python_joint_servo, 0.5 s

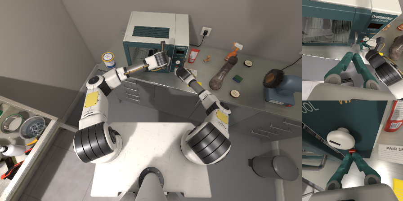R joints 51 127 87 71 -155 27 -142, 658 -199 93, 80 14 -58, 16 -99 -1, 0. L joints 22 108 97 95 38 -71 54, 570 -90 275, 65 -22 -73, -33 -94 0, 0. Torso joints 802. Camera -3 -11 891, 43 1 -90, 1 -100 -1
right.servo_j([0.885, 2.211, 1.517, 1.243, -2.712, 0.464, -2.479])
right.gripper.move(0.000)
left.servo_j([0.385, 1.893, 1.698, 1.656, 0.658, -1.242, 0.951])
left.gripper.move(0.000)
torso.move(0.802)

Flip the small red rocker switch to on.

right.servo_j([1.092, 2.274, 1.450, 1.487, -2.795, 0.562, -2.490])
right.gripper.move(0.040)
left.servo_j([0.388, 1.890, 1.699, 1.661, 0.659, -1.245, 0.951])
left.gripper.move(0.066)
torso.move(0.800)
